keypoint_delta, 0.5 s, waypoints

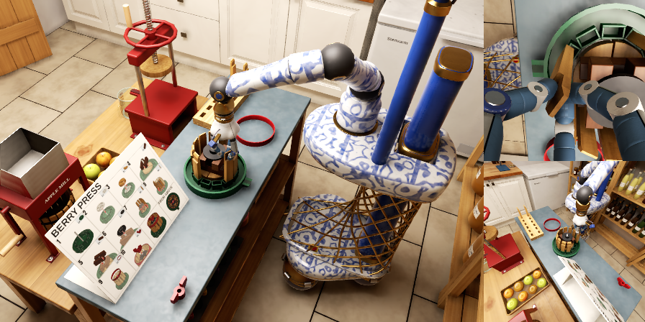R -36 984 931, 4 100 -7, -61 8 79, 4, tips 0 -15 147, 6 4 146, -7 4 146. Base. Camera 1164, 1 74 67, 100 -1 0

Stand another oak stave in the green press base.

R498502505497500504502499497t500511494i497491496m504492496 B500500500
